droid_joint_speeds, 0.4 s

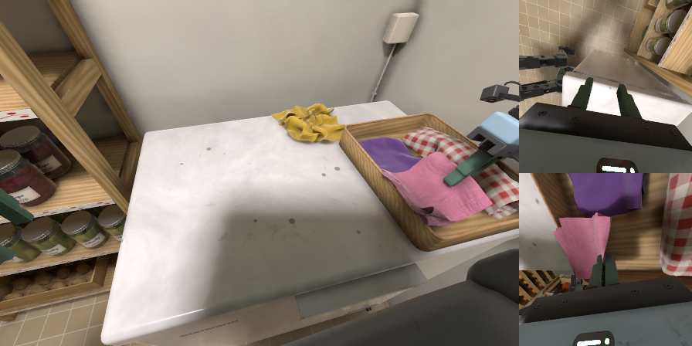R joints 128 97 -84 117 111 -93 26, 363 -443 90, 2 31 -95, -5 -95 -31, 2. L joints 143 59 -93 122 -73 97 -26, 419 262 133, 0 1 -100, 100 0 0, 44. Torso joints 341. Base. Camera 212 -21 390, 65 -18 -74, -26 -96 0

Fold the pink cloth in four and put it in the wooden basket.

[0.07, 0.05, -0.13, -0.06, -0.06, 0.02, -0.13, 1.00, 0.00, 0.00, 0.00, 0.00, 0.00, 0.00, 0.00, 0.60, 0.000, 0.000, 0.000, 0.000]
